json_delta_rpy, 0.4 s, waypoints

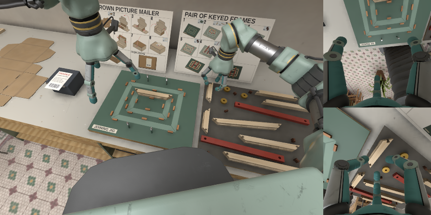R 539 -335 86, -1 1 -100, -35 -94 0, 46, tips 0 -31 146, 26 16 146, -27 15 147. L 444 85 279, 0 0 -100, 0 -100 0, 142, tips 0 82 147, 71 -41 147, -71 -41 147. Base. Head -10 55. Camera 97 -14 603, 56 -9 -83, -17 -99 0

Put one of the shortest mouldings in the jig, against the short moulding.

{"right": {"position": {"x": 2.1, "y": -3.0, "z": -57.0}, "rotation": {"roll": -0.4, "pitch": -0.4, "yaw": -4.7}, "thumb": {"thumb_x": 0.0, "thumb_y": 0.1, "thumb_z": -0.1}, "index": {"index_x": 0.1, "index_y": 0.0, "index_z": -0.1}, "middle": {"middle_x": 0.1, "middle_y": -0.1, "middle_z": 0.1}}, "left": {"position": {"x": 0.2, "y": 0.2, "z": -0.2}}, "base": {"forward": 0.0, "left": -0.1, "turn_left": 0.0}}
